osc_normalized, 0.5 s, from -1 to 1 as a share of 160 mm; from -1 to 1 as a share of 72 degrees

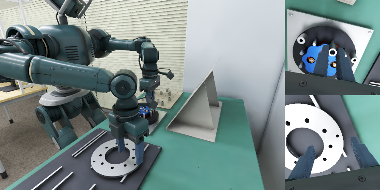R 576 -284 54, 0 0 -100, 97 -26 0, 65. L 516 -12 88, 0 0 -100, 0 -100 0, 15. Base. Camera 780 -574 363, -44 82 -35, 89 46 -3

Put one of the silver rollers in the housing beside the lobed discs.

[0.000, 0.000, 0.000, 0.000, 0.000, 0.000, -0.18, 0.004, -0.003, -0.065, -0.002, -0.013, 0.001, 0.86, 0.000, 0.000, 0.000]
